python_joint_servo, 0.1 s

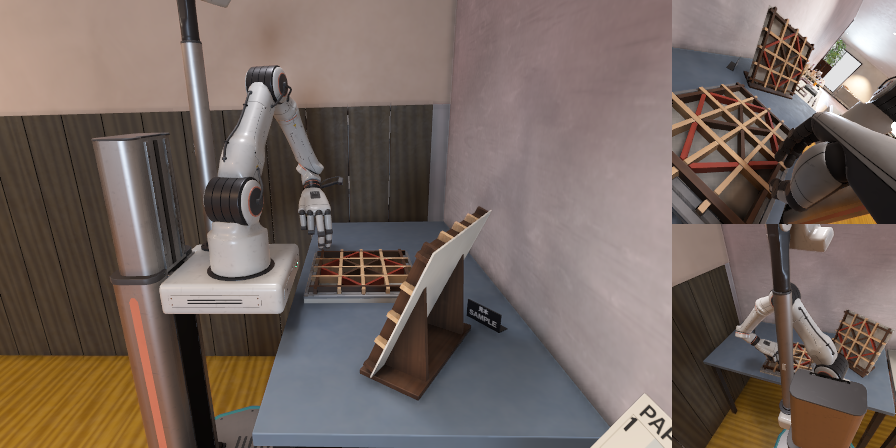R joints -76 33 105 -49 102 132, 244 356 106, 3 -13 -99, 19 -97 13, 30, tips 21 41 176, 33 92 178, 9 92 178, -14 57 94, -30 55 85. Torso joints 576. Base. Camera 355 -892 554, -5 95 -29, 100 4 -3
arm.servo_j([-1.322, 0.572, 1.829, -0.858, 1.772, 2.296])
arm.gripper.move(0.030)
arm.move_thumb(0.021, 0.041, 0.176)
arm.move_index(0.033, 0.092, 0.178)
arm.move_middle(0.009, 0.092, 0.178)
arm.move_ring(-0.014, 0.057, 0.094)
arm.move_little(-0.030, 0.055, 0.085)
torso.move(0.576)
base.move(0.000, 0.000, 0.000)

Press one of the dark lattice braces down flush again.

arm.servo_j([-1.405, 0.644, 1.709, -0.880, 1.840, 2.258])
arm.move_thumb(0.021, 0.040, 0.176)
arm.move_middle(0.009, 0.093, 0.178)
arm.move_little(-0.029, 0.055, 0.085)
